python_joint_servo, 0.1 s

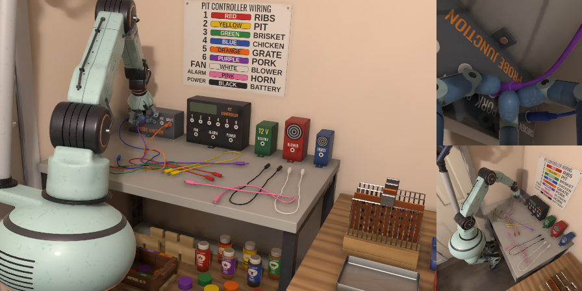R joints -22 33 88 -5 22 -89, 605 254 61, 43 20 -88, -40 92 1, 8, tips 0 -19 138, 10 11 128, 2 -2 123. Torso joints 237. Base. Camera -883 -749 529, 87 39 -30, 42 -91 4
arm.servo_j([-0.381, 0.579, 1.528, -0.085, 0.386, -1.550])
arm.gripper.move(0.008)
arm.move_thumb(0.000, -0.019, 0.138)
arm.move_index(0.010, 0.011, 0.128)
arm.move_middle(0.002, -0.002, 0.123)
torso.move(0.237)
base.move(0.000, 0.000, 0.000)

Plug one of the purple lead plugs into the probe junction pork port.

arm.servo_j([-0.387, 0.569, 1.546, -0.094, 0.371, -1.546])
arm.gripper.move(0.014)
arm.move_thumb(0.000, -0.024, 0.136)
arm.move_index(0.015, 0.014, 0.129)
arm.move_middle(-0.007, 0.003, 0.125)
